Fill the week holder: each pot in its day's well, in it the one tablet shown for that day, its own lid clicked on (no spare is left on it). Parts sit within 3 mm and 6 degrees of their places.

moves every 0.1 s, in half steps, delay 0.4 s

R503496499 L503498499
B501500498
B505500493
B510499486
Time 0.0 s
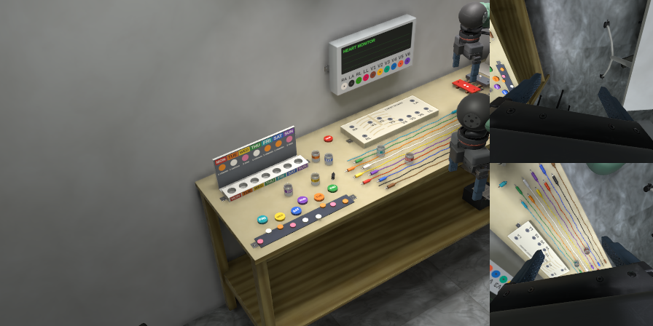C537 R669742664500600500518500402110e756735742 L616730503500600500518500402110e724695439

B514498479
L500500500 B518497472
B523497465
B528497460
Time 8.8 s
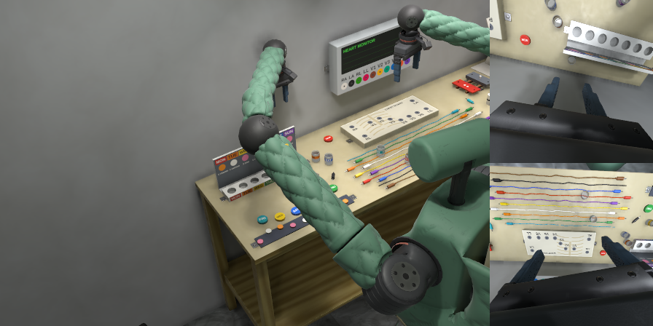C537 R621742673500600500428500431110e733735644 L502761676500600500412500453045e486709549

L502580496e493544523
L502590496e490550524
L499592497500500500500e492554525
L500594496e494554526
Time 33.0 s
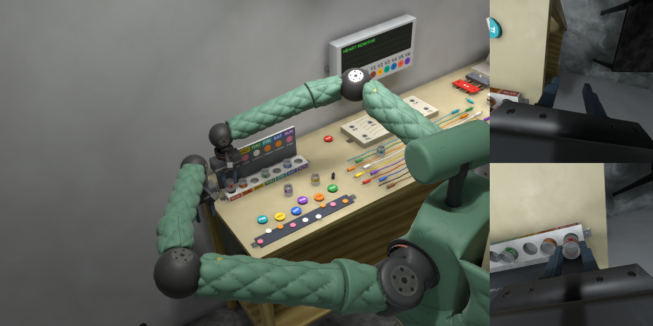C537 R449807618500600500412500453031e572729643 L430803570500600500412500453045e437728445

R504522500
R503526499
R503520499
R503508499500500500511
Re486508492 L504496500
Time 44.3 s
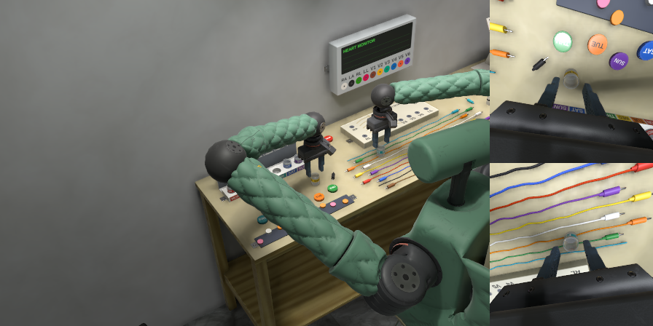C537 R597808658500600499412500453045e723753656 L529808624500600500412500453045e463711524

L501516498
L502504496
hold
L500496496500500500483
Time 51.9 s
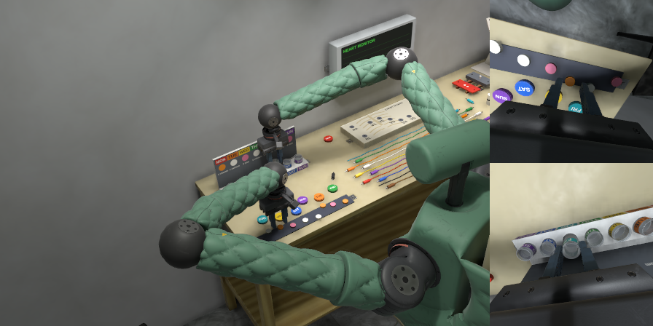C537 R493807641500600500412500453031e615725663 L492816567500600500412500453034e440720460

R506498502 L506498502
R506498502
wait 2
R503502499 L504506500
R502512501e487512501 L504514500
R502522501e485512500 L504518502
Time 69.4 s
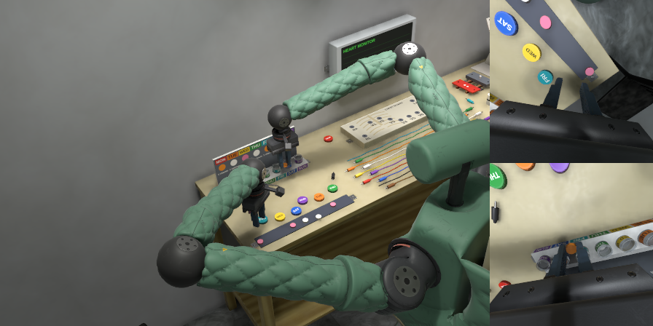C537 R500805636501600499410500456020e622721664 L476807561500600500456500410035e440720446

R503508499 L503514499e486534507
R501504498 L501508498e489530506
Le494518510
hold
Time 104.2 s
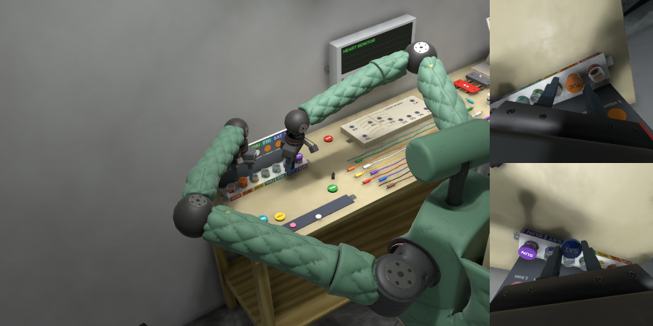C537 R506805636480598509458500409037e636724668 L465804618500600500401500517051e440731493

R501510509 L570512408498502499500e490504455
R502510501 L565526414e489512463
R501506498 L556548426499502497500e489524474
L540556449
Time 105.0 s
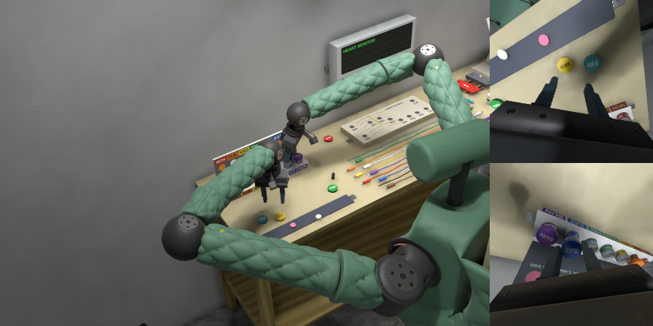C537 R506807648476597511460500408037e639727669 L491808585499600500402499519051e437729473

hold
hold
L500498500
hold
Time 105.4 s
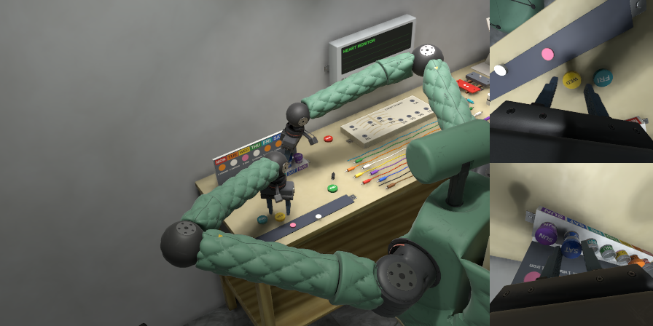C537 R505807648477597510460500408037e639728669 L493816581500600500402500520051e435733472

L498500499
R501496498
hold
hold
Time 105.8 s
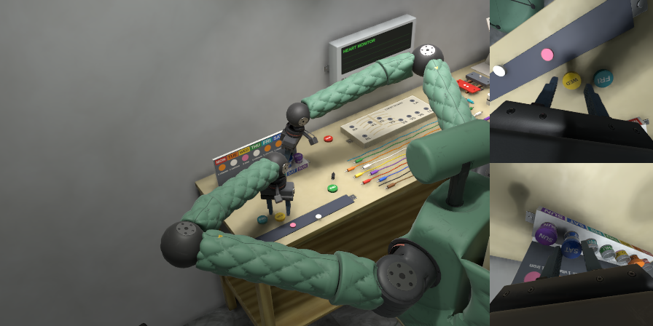C537 R505807648477597511460500408037e639728669 L493816581500600500402500520051e435734472

R501498498
hold
R501506498
R501512498
R497510501
R495504502499500497500
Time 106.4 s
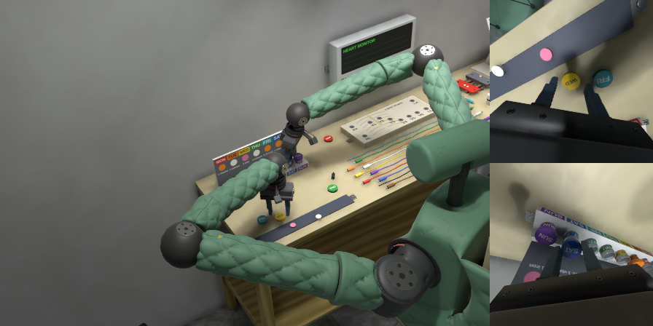C537 R505807647477597511460500408037e639727669 L493817581500600500402500520051e435734472

R495502502494500489500
R498504499490500477500
R501506498487500469500
R502506496486500466500e432506492
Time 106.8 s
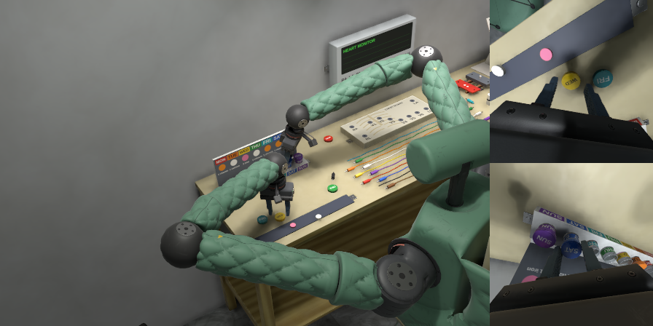C537 R504809648477597510460500408037e638729670 L493817581500600500402500520051e435734472

R502502496489500478500
L503496499
hold
hold
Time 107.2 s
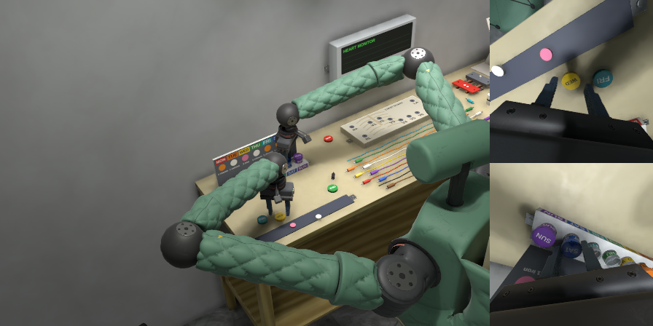C537 R504810648494600503460500408037e631729669 L493817581500600500402500520051e435734472

R504512500
R505524498
R505530498
R504536500
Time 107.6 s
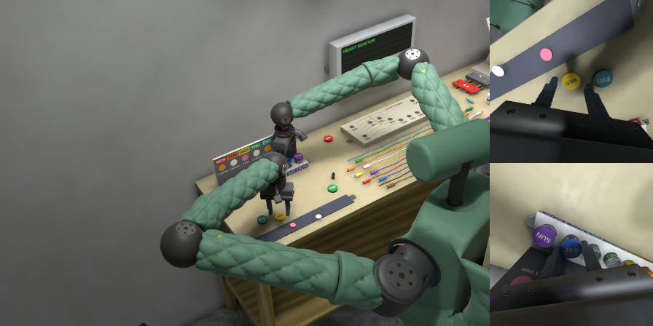C537 R504811648500600500460500408037e626729668 L493817581500600500402500520051e435734472

R503536499
R503532499
R504508500
R504486500e493498497
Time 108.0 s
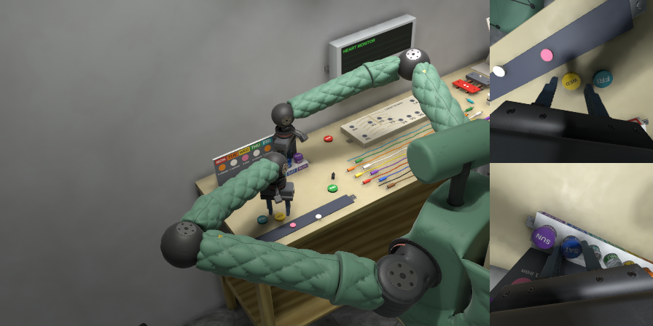C537 R504811648499600500460500408037e627729668 L493816581500600500402500520051e435734472

R504478500e493492495
R503476497
hold
R503492499502500501500
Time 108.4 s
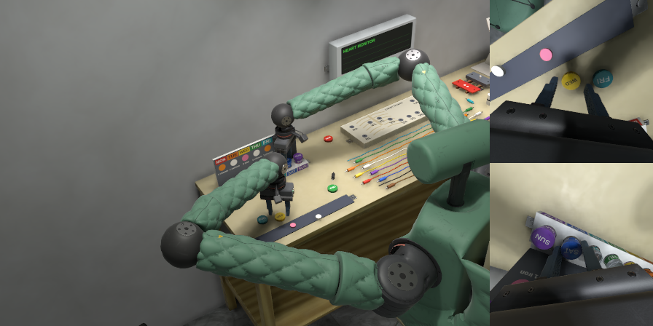C537 R504812648500600500460500408037e626730668 L493817581500600500402500520051e435734473

hold
hold
hold
R501496498
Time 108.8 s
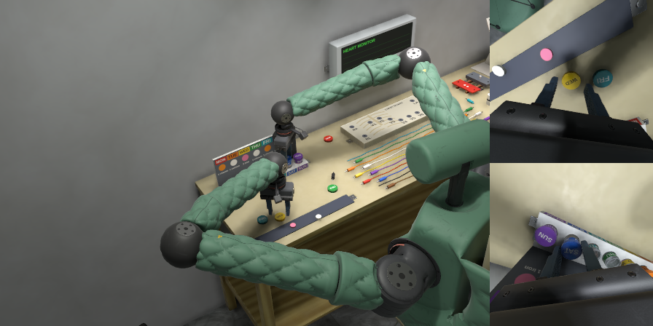C537 R505809648500600500460500408037e627728668 L493816581500600500402500520051e435734472

hold
R501506498 L503506499
R501518498 L503514497
R501518498 L503520497
R501508498 L501520498
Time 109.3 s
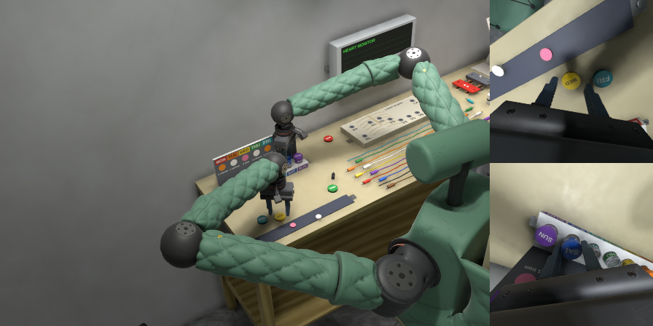C537 R505809648500600500460500408037e627728668 L493817581500600500402500520051e435734472

L501514498
hold
R503500499
R503500499500500500510 L502496501500500500475
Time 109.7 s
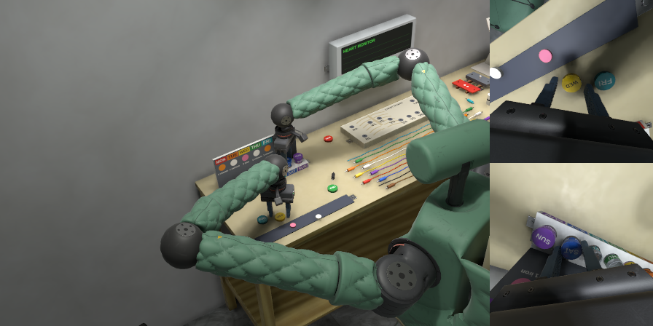C537 R504812648500600500460500408037e626729668 L493819581500600500402500520051e435735473

hold
hold
hold
hold
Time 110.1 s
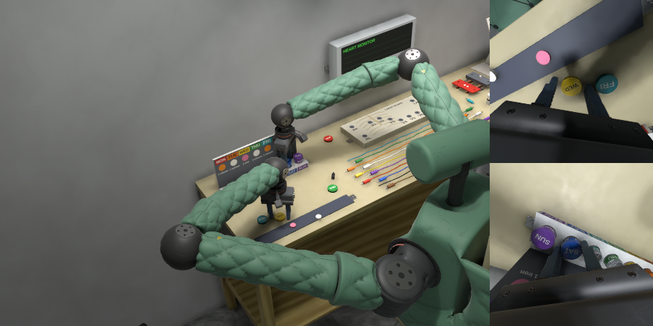C537 R504812648500600500460500408037e627729668 L493821581500600500402500520051e435736473

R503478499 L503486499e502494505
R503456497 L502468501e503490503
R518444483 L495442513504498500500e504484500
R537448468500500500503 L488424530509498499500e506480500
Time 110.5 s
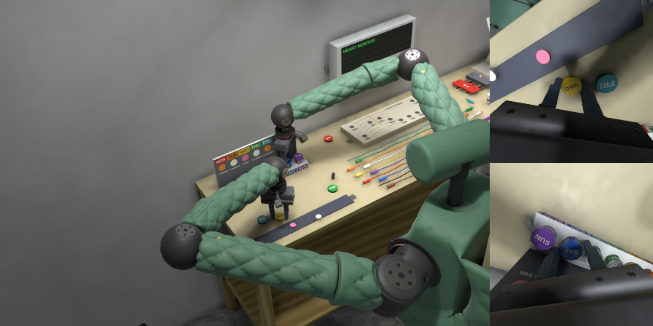C537 R504812648500600500460500408047e626729668 L493821581500600500402500520037e435736473

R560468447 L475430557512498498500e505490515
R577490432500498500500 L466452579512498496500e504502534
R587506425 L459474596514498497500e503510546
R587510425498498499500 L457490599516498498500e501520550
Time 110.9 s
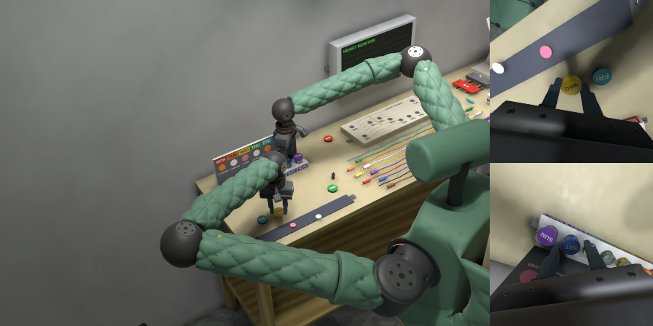C537 R506804646500600500460500408047e628726667 L492813583500600502402500520037e435733472

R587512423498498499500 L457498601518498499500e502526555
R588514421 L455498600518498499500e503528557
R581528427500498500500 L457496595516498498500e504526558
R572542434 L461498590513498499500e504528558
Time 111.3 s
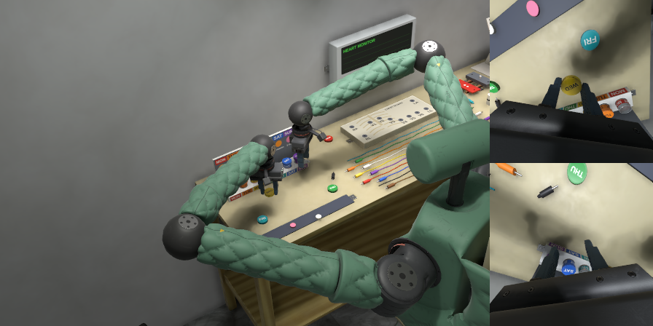C537 R524803630500600500461500408050e642723668 L484805602503599512402500518037e437732479

R545548458498498499500 L469500570509498499500e506522550
R524542477 L478500549506498500500
R508528490 L488504525504500500500
R502514494 L497508507
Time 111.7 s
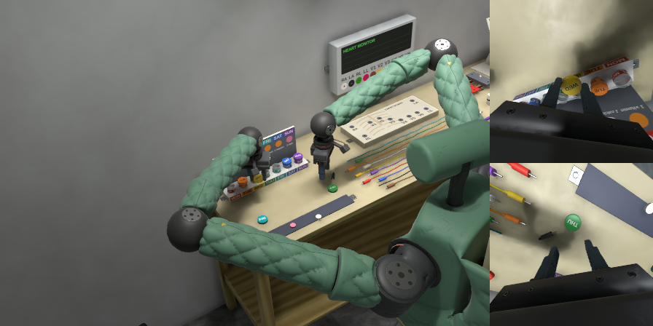C537 R539808617500600501462501407050e650723668 L475805620504598521401500517037e437735486

L501508498
L502504496
R501498498
hold
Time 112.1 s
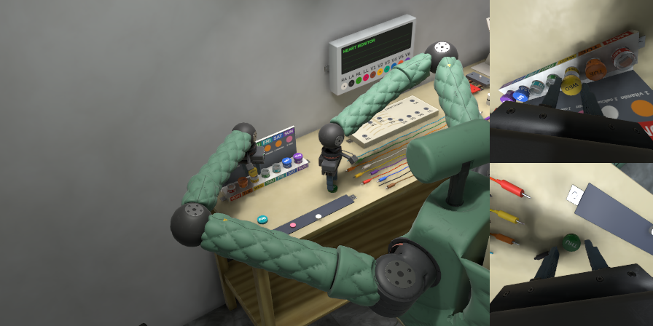C537 R544816613500600500463500407050e652726670 L471806629504597525401500517037e438737493

hold
hold
hold
hold
L500496496
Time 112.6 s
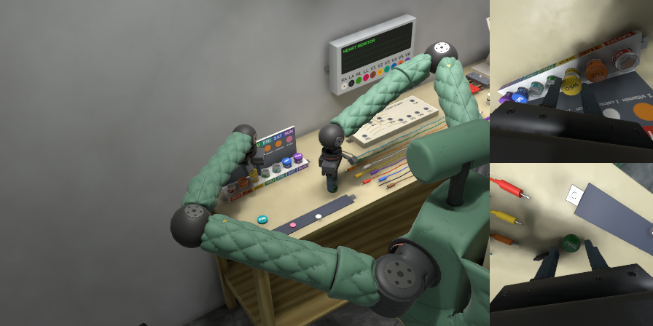C537 R544816613500600500463500407050e651727670 L471807629504597525401500517037e438738493

L500496494
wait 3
L500506500
L502512501
L503512503
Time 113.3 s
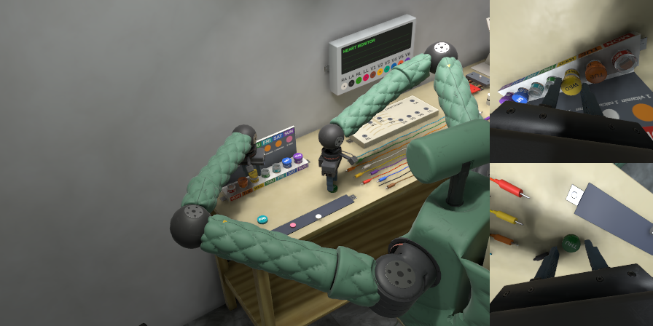C537 R544816613500600500463500407050e651727670 L471807629504597525401500517037e438738493

L503504508497500501500
L502502505488500504500
L502502501476500505500e522488558
L501504498467500506500
L500506496465500507500
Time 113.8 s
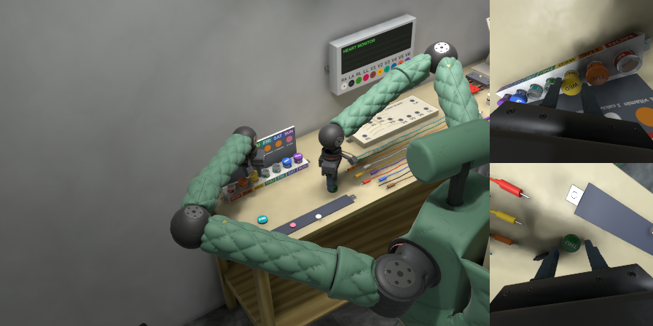C537 R544816613500600500463500407050e651727670 L472809629504597525401500517037e438739494

L502504496476500505500
R500496496
hold
hold
